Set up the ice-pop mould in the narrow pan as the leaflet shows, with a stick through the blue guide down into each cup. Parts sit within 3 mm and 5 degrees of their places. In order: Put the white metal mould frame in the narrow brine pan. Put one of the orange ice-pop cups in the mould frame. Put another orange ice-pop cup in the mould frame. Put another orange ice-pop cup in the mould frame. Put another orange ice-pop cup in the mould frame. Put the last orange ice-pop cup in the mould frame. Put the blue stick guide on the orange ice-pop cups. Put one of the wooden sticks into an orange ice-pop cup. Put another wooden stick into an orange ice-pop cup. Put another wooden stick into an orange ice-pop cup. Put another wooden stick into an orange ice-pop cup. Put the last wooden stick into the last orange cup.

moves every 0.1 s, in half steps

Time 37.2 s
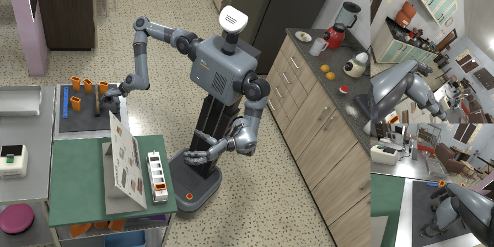C548 R456830557494597475405502531054t517499624i528594625m506544575r487540566e487757648 L550747446408516536534486593096t517513622i529394623m506393625r482393621e633808499

R403498546500510503500
R405498544499510501500
R406496546500510500500
R405496547500510500500
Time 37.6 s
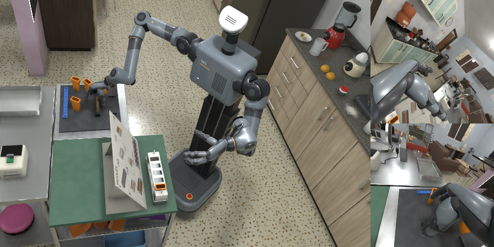C548 R432830569491597475408502539054t517499624i528594625m506544575r487540566e488749650 L550747446408516536534486593096t517513622i529394623m506393625r482393621e633808499

R403496546500510500500
R405498547501508501500
R408498544501508501500
R416500539499508501500e491510487
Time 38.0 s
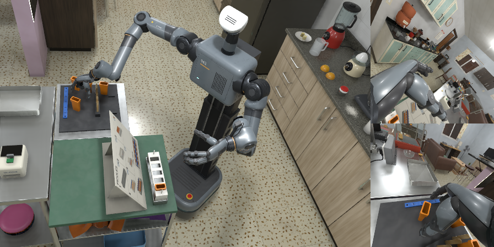C548 R414830578490597477410502544054t517499624i528594625m506544575r487540566e487749649 L550747446408516536534486593096t517513622i529394623m506393625r482393621e633808499

R441512525499506501500
R468526513501504501500
R488520505
hold
